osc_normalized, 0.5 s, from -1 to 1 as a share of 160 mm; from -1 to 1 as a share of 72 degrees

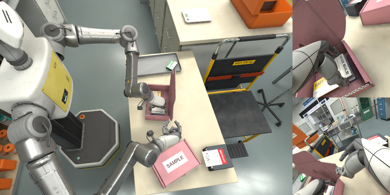R 646 -197 952, 21 86 -47, 97 -24 0, 12, tips 15 31 134, 17 70 135, 6 47 80, -11 44 72. L 603 -57 802, -1 0 -100, -98 19 1, 54, tips 11 -4 134, 17 -101 136, 7 -49 67, -11 -47 60. Base. Camera 482 -462 1728, 5 48 -88, 99 -11 0

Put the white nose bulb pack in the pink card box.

[-0.002, -0.003, 0.000, 0.000, 0.000, 0.000, 0.77, 0.000, 0.000, 0.000, 0.000, 0.000, 0.000, 0.000, 0.000, 0.000, 0.000, 0.000, 0.000, -0.004, 0.000, 0.058, 0.000, 0.000, 0.000, -0.16, -0.008, 0.043, -0.001, 0.000, -0.041, -0.001, 0.000, 0.000, 0.000, 0.000, 0.000, 0.000, 0.000, 0.000, 0.000]
